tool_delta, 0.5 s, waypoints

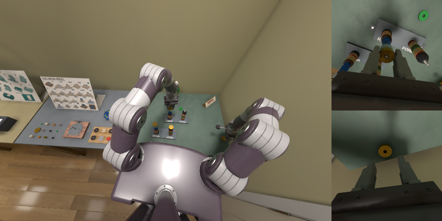R 479 847 272, 21 98 -3, 18 -1 98, 49. L 35 724 463, 0 100 0, 99 0 13, 32. Base. Camera 908, 0 86 52, 100 0 0

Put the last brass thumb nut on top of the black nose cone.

R508498538 L501501500500500501496 B500500500
